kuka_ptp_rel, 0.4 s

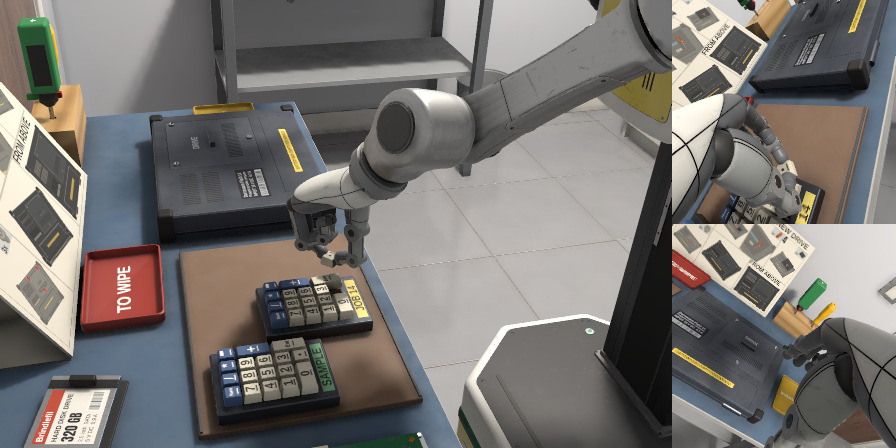R joints 92 71 -59 113 -101 87 -117, 562 -178 257, 0 0 -100, 100 0 0, 104, tips 9 -10 133, 25 112 135, 7 113 135, -11 113 131. L joints 109 68 -130 114 79 -13 31, 654 244 53, 0 0 -100, -74 67 0, 3, tips 17 -37 123, 19 -64 124, 7 -49 68, -12 -47 61. Torso joints 611. Camera 826 956 569, -21 -82 -54, -97 23 2

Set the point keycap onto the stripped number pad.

L: PTP_REL {A1 -12.76, A2 3.77, A3 23.27, A4 -8.10, A5 35.25, A6 -17.36, A7 -50.72}
L: GRIP(0.0)
